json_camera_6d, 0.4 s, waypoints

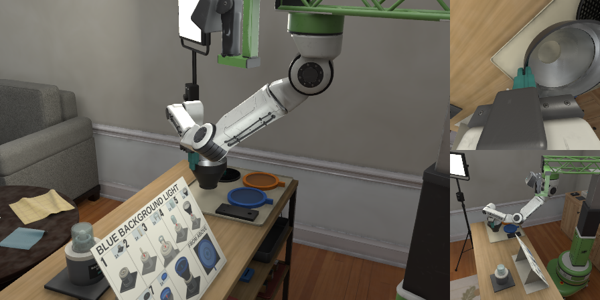R -124 63 1694, -2 93 36, 78 -21 59, 4. Base. Camera 1608, 1 -93 -36
{"arm": {"position": [-0.124, 0.063, 1.694], "rotation": [-0.631, -0.289, 0.720, 0.775, -0.214, 0.594], "gripper": 0.004}, "base": [0.000, 0.000, 0.000]}

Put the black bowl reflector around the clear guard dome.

{"arm": {"position": [-0.123, 0.041, 1.686], "rotation": [-0.632, -0.288, 0.720, 0.775, -0.218, 0.593], "gripper": 0.000}, "base": [0.000, 0.000, 0.000]}
